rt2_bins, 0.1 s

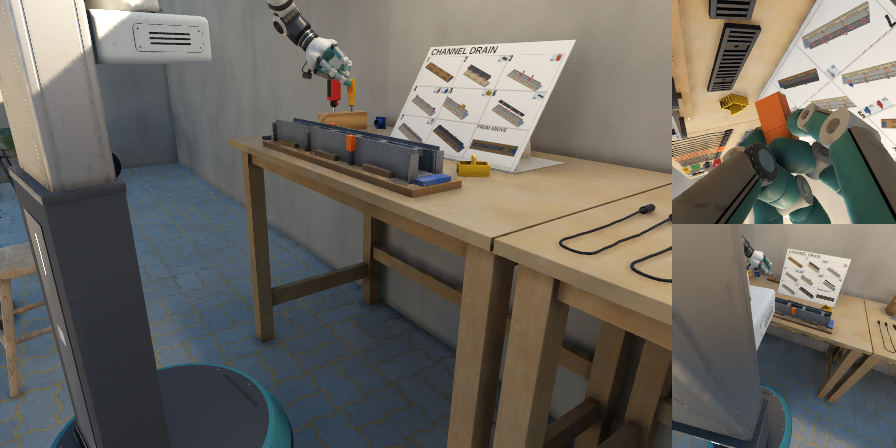R 677 52 1056, 34 -66 -67, 49 -49 72, 18, tips 0 29 98, 14 -2 148, 6 -9 116, -6 -10 115, -18 -4 150. Base. Camera -272 -912 1100, 64 69 -34, 73 -68 -1

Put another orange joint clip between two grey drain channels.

0 129 129 127 128 128 128 226 128 128 128 128 128 128 128 128 128 128 128 128 128 128 128 140 142 128
